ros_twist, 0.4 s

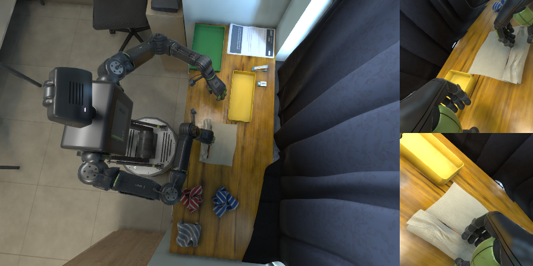R 475 15 806, -11 0 -99, 99 -3 -11, 33, tips 15 23 124, 21 71 125, 4 71 125, -13 72 122, -28 74 110. L 514 246 855, 0 1 -100, -77 64 0, 39, tips 15 -20 124, 21 -74 125, 4 -74 125, -13 -75 122, -27 -77 109. Base. Camera 467 -190 1922, -2 20 -98, 100 8 0

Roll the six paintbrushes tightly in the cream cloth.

right_twist: {linear: {x: 0.000, y: -0.001, z: -0.019}, angular: {x: 0.00, y: 0.00, z: 0.00}}
right_gripper: {position: 0.033}
right_thumb: {thumb_x: 0.000, thumb_y: 0.000, thumb_z: 0.000}
right_index: {index_x: 0.000, index_y: 0.000, index_z: 0.000}
right_middle: {middle_x: 0.000, middle_y: 0.000, middle_z: 0.000}
right_ring: {ring_x: 0.000, ring_y: 0.000, ring_z: 0.000}
right_little: {little_x: 0.000, little_y: 0.000, little_z: 0.000}
left_twist: {linear: {x: 0.000, y: 0.000, z: -0.001}, angular: {x: 0.00, y: 0.00, z: 0.00}}
left_gripper: {position: 0.040}
left_thumb: {thumb_x: 0.000, thumb_y: 0.000, thumb_z: 0.000}
left_index: {index_x: 0.000, index_y: 0.000, index_z: 0.000}
left_middle: {middle_x: 0.000, middle_y: 0.000, middle_z: 0.000}
left_ring: {ring_x: 0.000, ring_y: 0.000, ring_z: 0.000}
left_little: {little_x: 0.000, little_y: 0.000, little_z: 0.000}
cmd_vel: {linear: {x: 0.000, y: 0.000}, angular: {z: 0.000}}
